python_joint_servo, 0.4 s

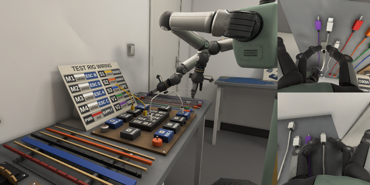R joints 80 -7 -124 64 -21 -45 -137, 717 137 16, 82 20 -53, 27 -96 6, 24, tips 0 -21 145, 23 103 129, 0 20 146, -23 102 129. L joints 102 17 -118 130 -68 -17 133, 381 74 57, 19 0 -98, -38 92 -7, 10, tips 0 16 146, 23 -102 129, 0 -12 144, -23 -103 129. Torso joints 719. Base. Camera -297 1063 317, 77 -60 -21, -62 -79 0
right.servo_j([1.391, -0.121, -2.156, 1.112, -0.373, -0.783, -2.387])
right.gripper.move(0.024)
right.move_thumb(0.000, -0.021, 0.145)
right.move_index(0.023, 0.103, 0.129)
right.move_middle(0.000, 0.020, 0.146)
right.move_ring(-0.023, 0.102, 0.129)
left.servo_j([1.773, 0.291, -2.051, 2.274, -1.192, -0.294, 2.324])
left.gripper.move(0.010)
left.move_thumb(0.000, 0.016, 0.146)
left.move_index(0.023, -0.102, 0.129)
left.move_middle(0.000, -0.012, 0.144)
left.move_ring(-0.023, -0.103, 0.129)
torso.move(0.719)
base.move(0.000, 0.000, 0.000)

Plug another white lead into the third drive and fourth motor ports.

right.servo_j([1.388, -0.123, -2.158, 1.106, -0.370, -0.781, -2.387])
right.gripper.move(0.009)
right.move_thumb(0.000, -0.017, 0.145)
right.move_middle(0.000, 0.006, 0.142)
left.servo_j([1.773, 0.291, -2.051, 2.273, -1.191, -0.293, 2.323])
left.gripper.move(0.000)
left.move_thumb(0.000, 0.003, 0.141)
left.move_index(0.023, -0.103, 0.129)
left.move_middle(0.000, 0.006, 0.135)
left.move_ring(-0.023, -0.104, 0.128)
